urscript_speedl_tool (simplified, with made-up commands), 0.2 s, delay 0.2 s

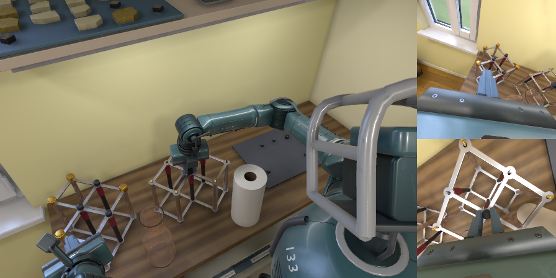R -68 725 624, -4 99 16, 97 0 25, 17. L -300 589 303, -54 49 68, 78 -1 63, 0. Base. Camera 906, -1 69 73, 100 1 0

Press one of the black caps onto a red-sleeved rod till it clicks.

right: speedl(in_tool([0.001, 0.000, -0.008, 0.00, 0.00, 0.00]), a=5)
right: rq_move(255)
left: speedl(in_tool([0.000, 0.000, 0.000, 0.00, 0.00, 0.00]), a=5)
left: rq_move(255)
set_base([0.000, 0.000, 0.00])
